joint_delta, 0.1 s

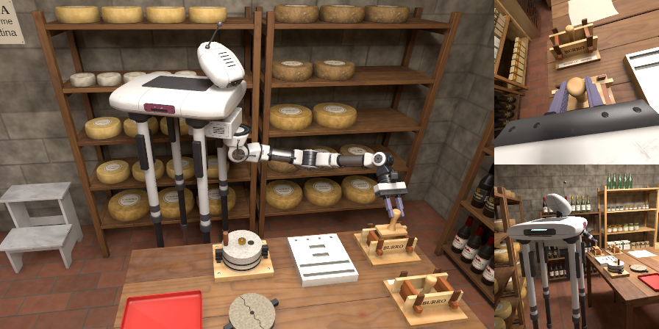R joints -20 78 57 66 91 71 32, 931 -243 186, 26 -72 -64, -94 -34 0, 31. Torso joints 598. Base. Camera 579 -1317 951, -19 85 -50, 97 22 1

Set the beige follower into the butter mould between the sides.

R498494504504503495501470 B500500500
